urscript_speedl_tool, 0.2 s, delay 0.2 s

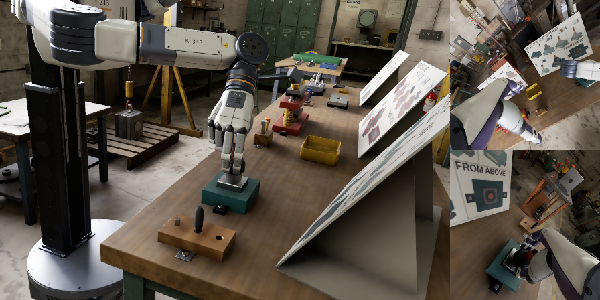R 45 264 620, 0 100 0, -22 0 -98, 36, tips 15 20 124, 24 71 125, 6 70 125, -10 43 56, -22 42 51. L 9 -77 927, 0 100 0, -94 0 35, 96, tips 15 12 123, 21 -106 124, 4 -106 125, -13 -107 122, -28 -104 102. Camera 1192, 4 36 93, 100 -10 0

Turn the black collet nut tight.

speedl(in_tool([0.000, 0.000, 0.000, -0.03, 0.02, -1.47]), a=5) # right
rq_move(130) # right
set_thumb([0.000, 0.000, 0.000]) # right
set_index([0.000, -0.006, -0.003]) # right
set_middle([0.000, 0.000, 0.000]) # right
set_ring([0.000, -0.001, 0.017]) # right
set_little([0.005, -0.006, 0.021]) # right
speedl(in_tool([0.000, 0.000, 0.000, 0.00, 0.00, 0.00]), a=5) # left
rq_move(0) # left
set_thumb([0.000, 0.000, 0.000]) # left
set_index([0.000, 0.000, 0.000]) # left
set_middle([0.000, 0.000, 0.000]) # left
set_ring([0.000, 0.000, 0.000]) # left
set_little([0.000, 0.000, 0.000]) # left
